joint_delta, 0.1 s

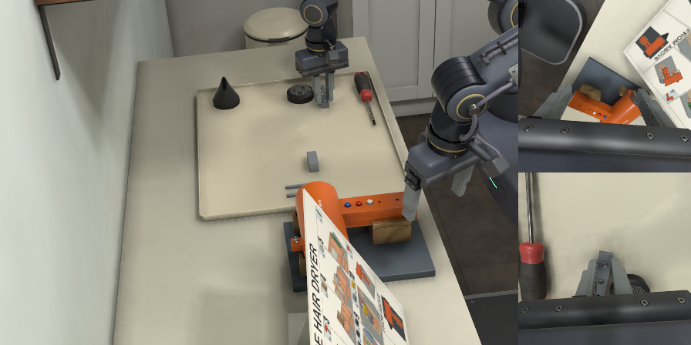R joints 4 41 -30 100 2 34 47, 438 -385 788, 0 0 -100, 97 26 0, 19. L joints 1 -2 -11 120 -10 55 -69, 344 277 977, 10 -18 -98, 88 47 0, 90. Torso joints 484. Base. Camera 617 1322 1810, -1 -81 -58, -99 7 -9

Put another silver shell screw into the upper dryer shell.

R500501500499500501500498
